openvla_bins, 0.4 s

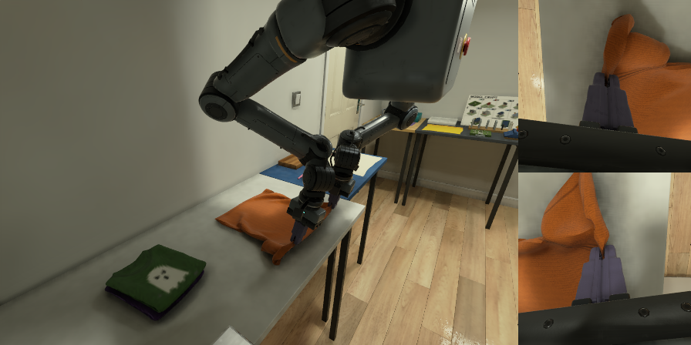R 273 117 941, -5 80 60, 81 39 -45, 4. L 113 198 761, -22 88 41, -72 -43 54, 3. Base. Camera 1393, -3 -92 -40

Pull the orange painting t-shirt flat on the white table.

135 148 131 119 128 129 2 135 149 131 131 131 121 0 128 128 128
